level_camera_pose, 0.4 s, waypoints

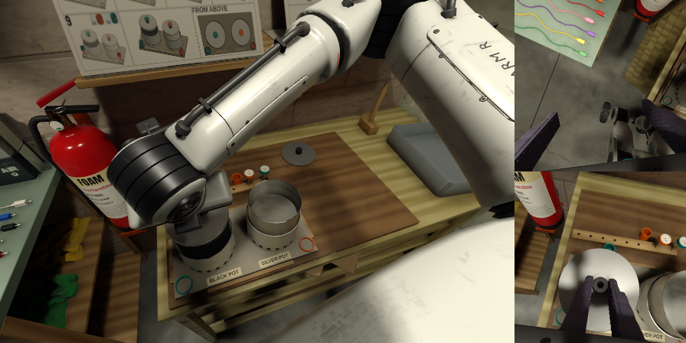R -125 370 238, -16 88 44, 94 0 33, 23. L -446 171 13, 0 100 0, 63 0 78, 128. Base. Head -26 47. Camera 1329, 0 73 68, 100 0 0
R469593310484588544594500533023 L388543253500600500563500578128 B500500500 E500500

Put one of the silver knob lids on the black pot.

R469594310484588544594500533017
